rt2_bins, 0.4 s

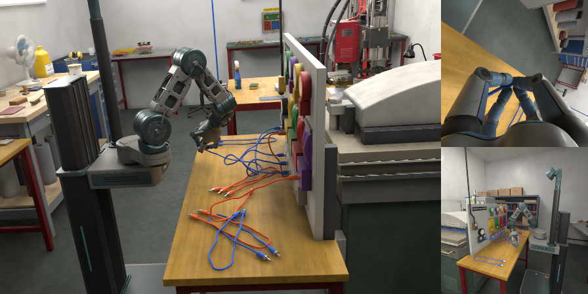R 295 218 885, -44 53 -72, 23 85 48, 8, tips 0 -18 155, 7 0 157, 0 9 157, -19 0 156. Base. Camera 522 -1462 1522, -8 93 -36, 100 6 -7

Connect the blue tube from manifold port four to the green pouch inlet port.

0 145 101 153 126 123 45 255 128 128 128 127 128 127 128 127 127 129 128 127 128 128 128
